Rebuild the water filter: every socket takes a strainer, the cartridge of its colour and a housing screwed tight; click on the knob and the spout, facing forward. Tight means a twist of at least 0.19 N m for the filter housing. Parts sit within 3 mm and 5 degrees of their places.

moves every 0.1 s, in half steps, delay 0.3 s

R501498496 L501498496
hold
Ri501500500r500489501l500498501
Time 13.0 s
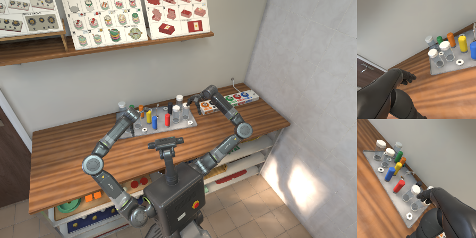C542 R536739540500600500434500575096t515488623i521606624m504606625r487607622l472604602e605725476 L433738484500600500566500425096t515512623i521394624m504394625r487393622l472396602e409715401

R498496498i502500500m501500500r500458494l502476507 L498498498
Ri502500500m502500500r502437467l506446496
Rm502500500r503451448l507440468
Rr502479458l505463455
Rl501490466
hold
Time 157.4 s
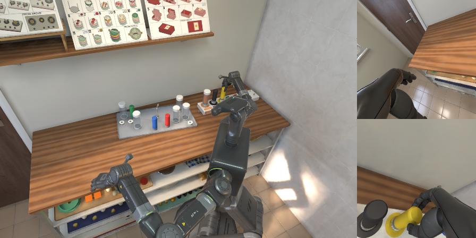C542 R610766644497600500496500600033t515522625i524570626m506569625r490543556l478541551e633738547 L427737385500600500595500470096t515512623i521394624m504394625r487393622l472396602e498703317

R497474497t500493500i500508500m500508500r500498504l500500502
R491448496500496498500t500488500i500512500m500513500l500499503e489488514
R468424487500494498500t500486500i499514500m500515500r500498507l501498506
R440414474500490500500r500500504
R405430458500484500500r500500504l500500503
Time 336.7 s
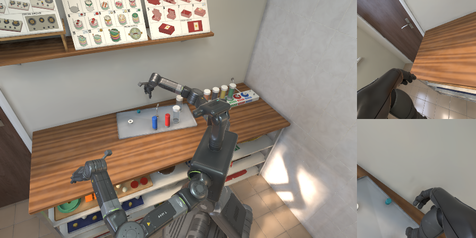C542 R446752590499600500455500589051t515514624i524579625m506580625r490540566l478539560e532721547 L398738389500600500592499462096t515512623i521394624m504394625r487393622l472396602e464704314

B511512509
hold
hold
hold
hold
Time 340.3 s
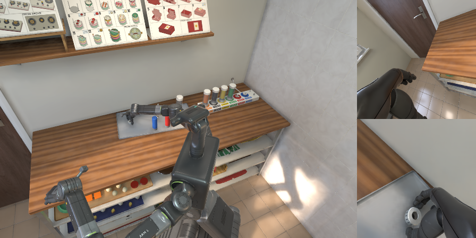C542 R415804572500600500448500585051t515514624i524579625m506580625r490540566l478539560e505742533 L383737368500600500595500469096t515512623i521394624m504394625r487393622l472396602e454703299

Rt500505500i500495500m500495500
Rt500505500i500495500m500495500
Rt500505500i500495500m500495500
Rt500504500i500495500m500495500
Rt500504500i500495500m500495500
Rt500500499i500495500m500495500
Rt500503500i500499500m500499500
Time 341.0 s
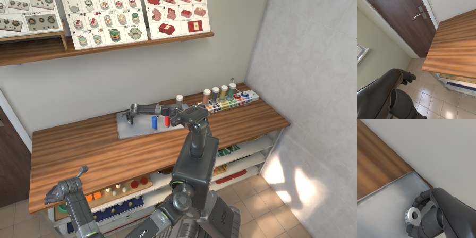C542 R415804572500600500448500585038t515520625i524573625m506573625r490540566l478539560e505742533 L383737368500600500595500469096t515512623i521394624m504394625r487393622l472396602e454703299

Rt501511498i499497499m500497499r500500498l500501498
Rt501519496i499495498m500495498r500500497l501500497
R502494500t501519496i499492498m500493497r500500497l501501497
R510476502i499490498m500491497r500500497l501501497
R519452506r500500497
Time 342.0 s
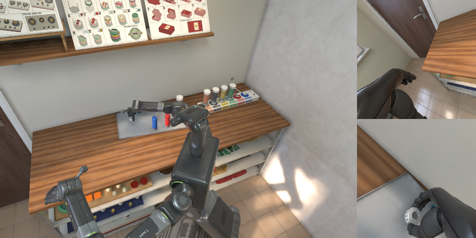C542 R420794574500600500449500586033t515522624i524570625m507570625r490540560l479540554e510739537 L383737368500600500595500469096t515512623i521394624m504394625r487393622l472396602e454703299

R617426537498504500500e606454522
R619432537498504500500r500501499l500501499
R622434540498504500500
R626446541498504498500
R630452542500504498500r499501499
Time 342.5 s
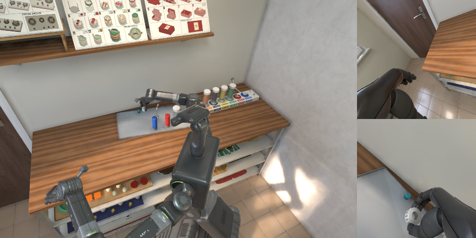C542 R447775583499600500451499587033t515522624i524570625m507570625r490541557l478541552e534729545 L383737368500600500595500469096t515512623i521394624m504394625r487393622l472396602e454703299

R632462542500504500500
R632468542500504500500
R632474542498504500500
R632474542498504500500
R632474542500506500500e578472462
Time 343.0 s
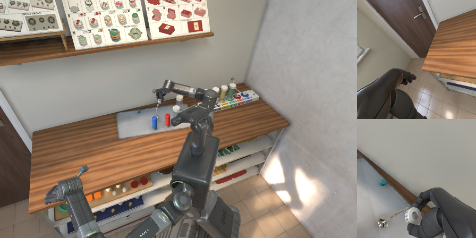C542 R478763594499600500455499589033t515522624i524570625m507570625r490542556l478542551e561719544 L383737368500600500595500469096t515512623i521394624m504394625r487393622l472396602e454703299

R634472543500506498500
R632474542
R632474542500504500500
R632472542500506500500
R632472542500506500500
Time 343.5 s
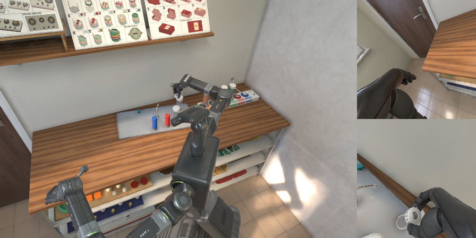C542 R508758604500600500458500591033t515522624i524570625m507570625r490542556l478542551e582711536 L383737368500600500595500469096t515512623i521394624m504394625r487393622l472396602e454703299

R632474544500504498500
R628478543500504498500e520510486
R616484539500504498500
R603490534500504500500
R577496524
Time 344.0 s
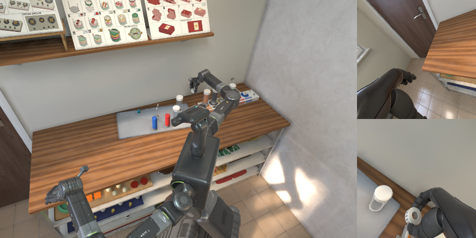C542 R544751616500600500461500592033t515522624i524570625m507570625r490542556l478542551e594707528 L383737368500600500595500469096t515512623i521394624m504394625r487393622l472396602e454703299

R552498516500502498500
R525498508500502498500
hold
Rt503518496
hold
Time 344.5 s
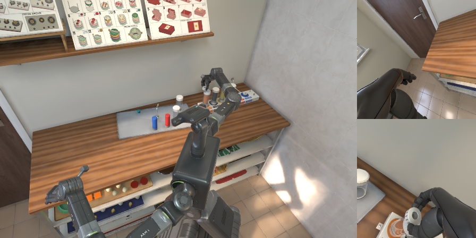C542 R564750623500600500464500593033t515522624i524570625m507570625r490542556l478542551e595710527 L384737368500600500595500469096t515512623i521394624m504394625r487393622l472396602e454703299

hold
hold
hold
R494498499
hold
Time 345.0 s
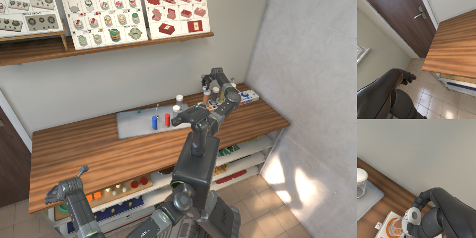C542 R565750623500600500464500593033t516522624i524570625m507570625r490542556l478542551e595710527 L383737368500600500595500469096t515512623i521394624m504394625r487393622l472396602e454703299

R494496499
hold
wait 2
B499499500
B495496500
B488489500
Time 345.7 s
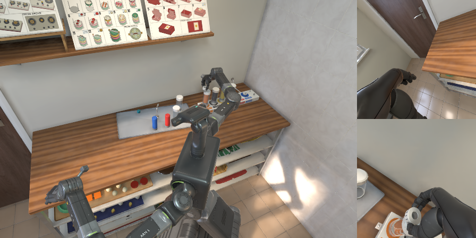C542 R565750623500600500464500593033t516522624i524570625m507570625r490542556l478542551e595710527 L383737368500600500595500469096t515512623i521394624m504394625r487393622l472396602e454703299

B480481500
B472474500
R509504504 B465469500
B460464500
B456459500
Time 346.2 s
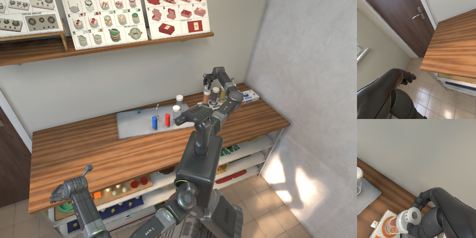C542 R571749626501600500464500593033t516522624i524570625m507570625r490542556l478542551e600710530 L389738371501600500595499469096t515512623i521394624m504394625r487393622l472396602e459703302

B453456501
Rt501518496 B451455501
B448453500
B449453500
B450454500
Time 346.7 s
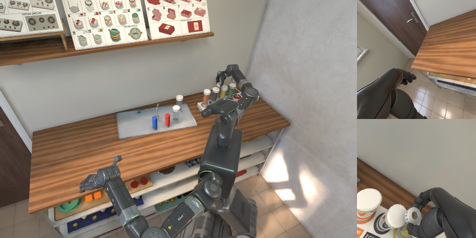C542 R599750640500600500464500593033t516522624i524570625m507570625r490542556l478542551e627710542 L419737384500600500595500470096t515512623i521394624m504394625r487393622l472396602e486703314

B454457500
B457461500
B462465501
B468470500
B475477500
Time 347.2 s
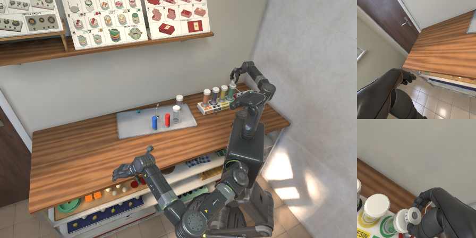C542 R632750655500600500464500593033t516522624i524570625m507570625r490542556l478542551e659710557 L451737399500600500595500470096t515512623i521394624m504394625r487393622l472396602e518703329

B482484500
B490491500
hold
hold
hold
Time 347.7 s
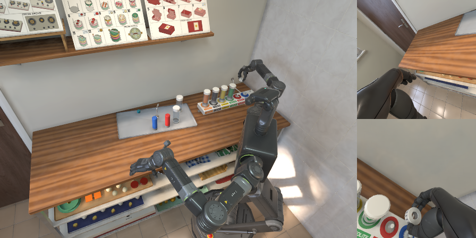C542 R649751663500600499464500593033t516522624i524570625m507570625r490542556l478542551e678710566 L469737407500600500595500470096t515512623i521394624m504394625r487393622l472396602e538703338

hold
hold
hold
hold
hold
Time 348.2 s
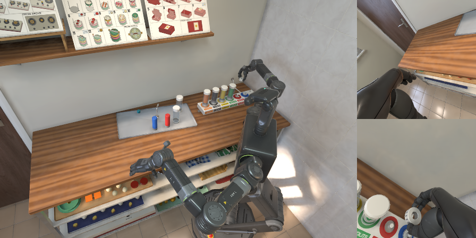C542 R649750662500600500464500593033t516522624i524570625m507570625r490542556l478542551e679710567 L468737407500600500595500470096t515512623i521394624m504394625r487393622l472396602e539703338

hold
hold
hold
R498520498
R497546497
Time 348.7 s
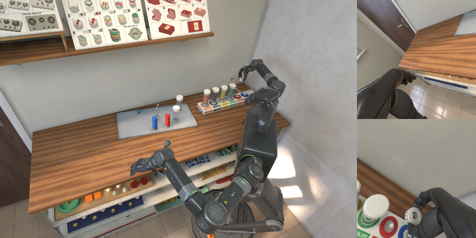C542 R649750663500600500464500593033t516522624i524570625m507570625r490542556l478542551e679710567 L468737407500600500595500470096t515512623i521394624m504394625r487393622l472396602e539703338

R495580495
R497600495t500518496
R497608495
R497602495
R495580495
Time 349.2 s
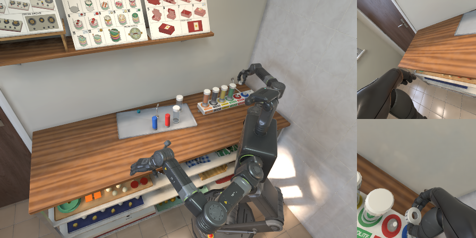C542 R649762662500600499464500593033t516522624i524570625m507570625r490542556l478542551e680712566 L469737407500600500595500470096t515512623i521394624m504394625r487393622l472396602e539703338

R497552495
R497526497
hold
hold
hold
